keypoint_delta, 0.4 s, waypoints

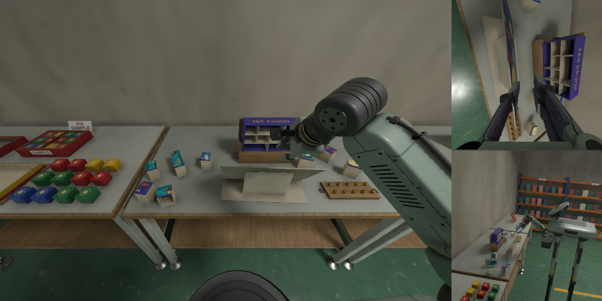R 185 298 362, -2 83 56, 9 -56 82, 26. Base. Head 11 39. Camera 559, 0 63 78, 100 0 0

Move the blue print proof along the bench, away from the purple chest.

R475541493510508482504514486
